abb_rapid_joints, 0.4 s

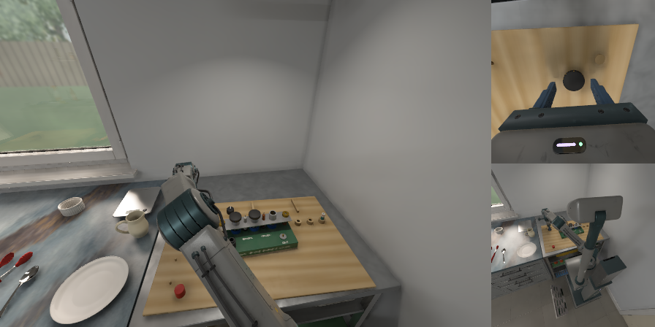R joints -46 51 -38 68 31 70 97, 633 278 956, 1 0 -100, 100 1 1, 67. Torso joints 500. Base. Camera 13 137 1538, 87 -13 -48, -14 -99 0
MoveAbsJ [-45.7,51.3,-38.2,67.8,30.9,70.1,97.5], vmax, fine, tool0;
g_MoveTo 67.5;
Set_torso [499.6];
Set_base [0.0,0.0,0.0];

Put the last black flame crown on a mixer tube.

MoveAbsJ [-45.3,52.7,-37.4,69.0,31.5,67.6,96.6], vmax, fine, tool0;
